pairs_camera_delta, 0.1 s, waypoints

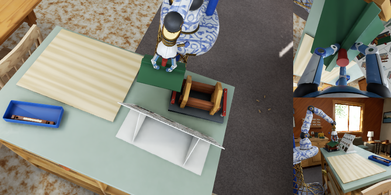R 79 -152 1063, -8 52 85, -21 82 -53, 32, tips 0 -15 149, 22 18 146, -23 17 146. Base. Camera 1022, 7 -50 -86

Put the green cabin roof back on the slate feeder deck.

position x=+75 y=+22 z=-18 rotation rx=+1.0 ry=+0.1 rz=-1.3 grip=-14 thumb thumb_x=+0 thumb_y=+24 thumb_z=-14 index index_x=-1 index_y=-14 index_z=-3 middle middle_x=+0 middle_y=-14 middle_z=-3 | base forward=+0 left=+0 turn_left=+0.0
